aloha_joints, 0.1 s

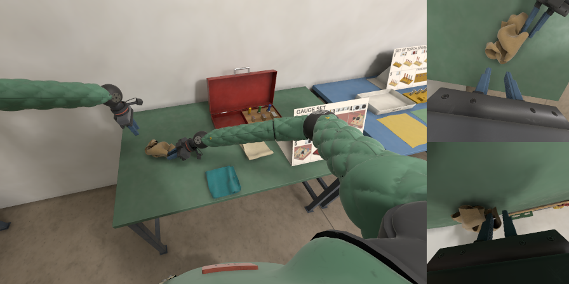R joints 61 33 -98 91 -71 17 -53, 745 64 30, 15 82 -55, -98 18 1, 20. L joints 97 38 -123 92 102 -54 -43, 830 195 171, -1 -17 -98, -100 1 1, 30. Torso joints 888. Base. Head -14 49. Camera 143 -18 794, 63 -16 -76, -25 -97 0
[1.692, 0.663, -2.144, 1.609, 1.788, -0.937, -0.750, 0.28, 1.060, 0.581, -1.704, 1.593, -1.238, 0.293, -0.922, 0.19, 0.888, 0.000, 0.000, 0.000, -0.249, 0.849]

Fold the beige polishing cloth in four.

[1.692, 0.663, -2.144, 1.609, 1.788, -0.937, -0.750, 0.28, 1.054, 0.560, -1.705, 1.573, -1.241, 0.290, -0.921, 0.19, 0.888, 0.000, 0.000, 0.000, -0.249, 0.849]
